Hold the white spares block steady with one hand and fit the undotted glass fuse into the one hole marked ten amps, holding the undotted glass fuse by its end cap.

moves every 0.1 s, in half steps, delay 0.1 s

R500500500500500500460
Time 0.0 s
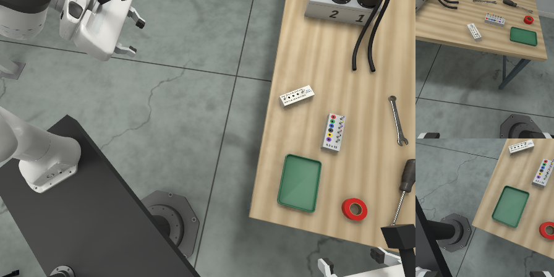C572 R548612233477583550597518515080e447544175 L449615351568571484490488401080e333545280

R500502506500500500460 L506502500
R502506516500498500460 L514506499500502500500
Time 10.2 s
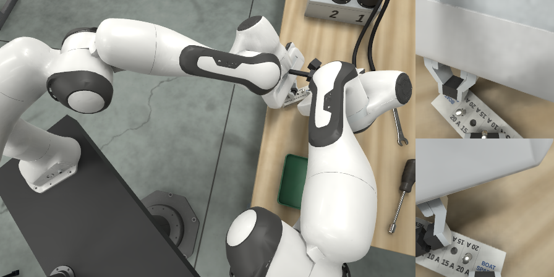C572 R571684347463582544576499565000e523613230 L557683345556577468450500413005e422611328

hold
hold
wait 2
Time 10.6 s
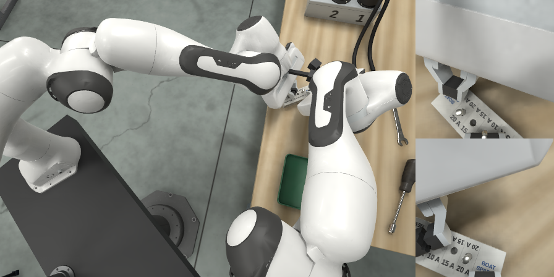C572 R571684347463582544576499565000e523613230 L557683345556577468450500413011e422611328

hold
R499506498 L500496500
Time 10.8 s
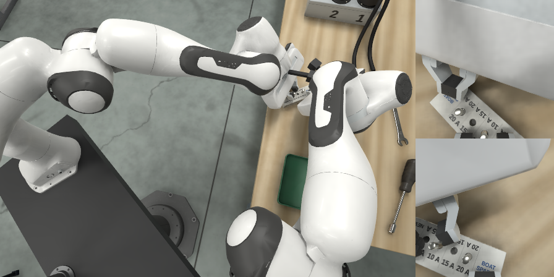C572 R571684347463582544576499565000e523613230 L557683345556577468450500413021e422611328

R500498500 L498492501
R500488500 L495482504
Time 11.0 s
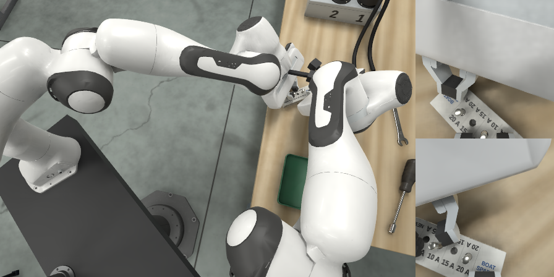C572 R571684347463582544576499565000e523613230 L557683345556577468450500413021e422611328

R500474500 L488472509
R500462500 L478462515
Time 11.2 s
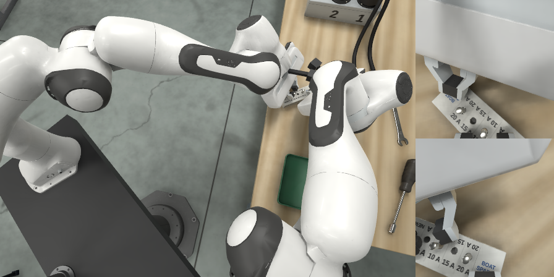C572 R570684347463582544576500565000e523612229 L557681345556577468450500413021e421609328

R500456500 L467456519
R500452500 L459452522
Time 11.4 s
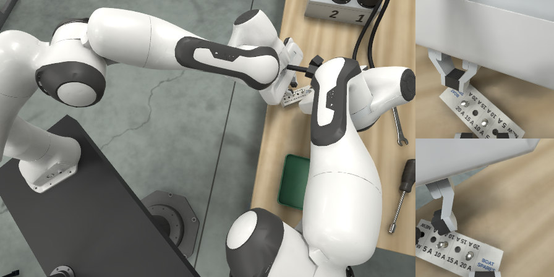C572 R571679347463582544576499565000e523609229 L555677347556577468451500413021e420603329

R502446499e503478490 L456450526
R500448500 L456452526
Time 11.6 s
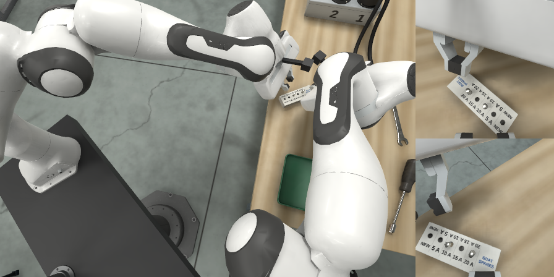C572 R571674347463582544576499565000e522606228 L550672349556576469451500413021e417596331

R500454500 L460456524
R498462501 L469464519
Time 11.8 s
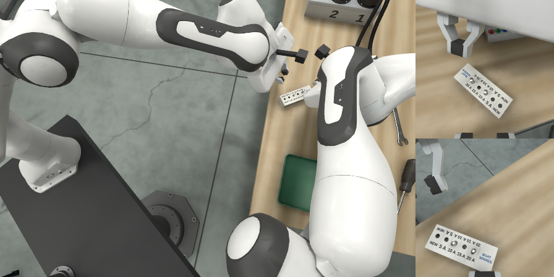C572 R571668347463582544576499565000e523604227 L545667352556576469451501413021e413588333

R502476499 L481476512
R502490499 L489488504
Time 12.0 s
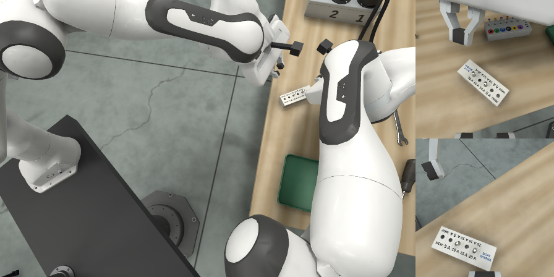C572 R570664347463582544576499565000e522602227 L542662354556576469451501413021e410584333

R500496500
hold
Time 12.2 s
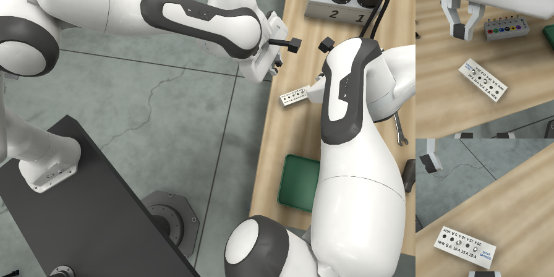C572 R571663347463582544576500565000e522601227 L540661355556577468451500413021e409582333

hold
hold
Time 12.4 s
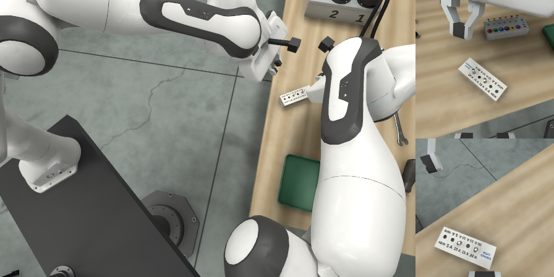C572 R570662347463582544576500565000e522601227 L540661355556577468451500413021e409582333

L500500500
hold
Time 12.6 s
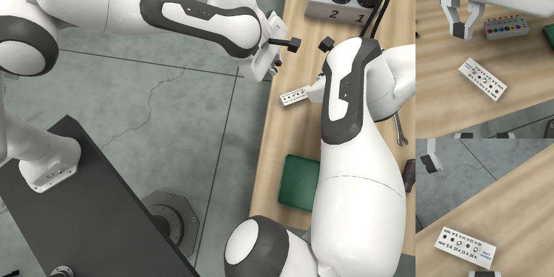C572 R571662347463582544576499565000e522601227 L540661355556577468451500413021e409582333

hold
hold
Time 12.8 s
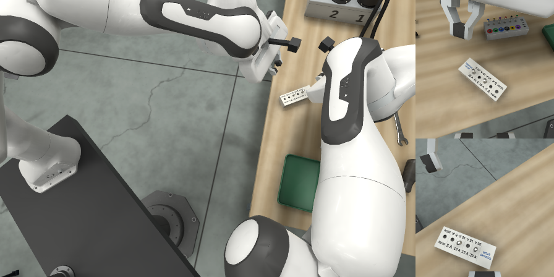C572 R571662347463582544576500565000e522601227 L540661355556577468450500413021e409582333

hold
hold
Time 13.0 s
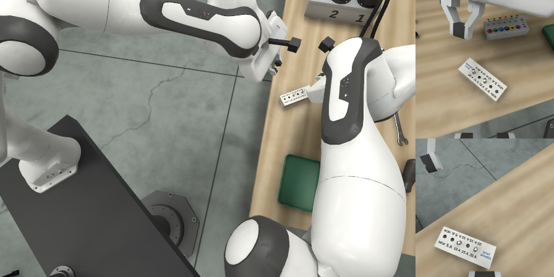C572 R571662347463582544576499565000e522601227 L540661355556577468450500413021e409582333

done
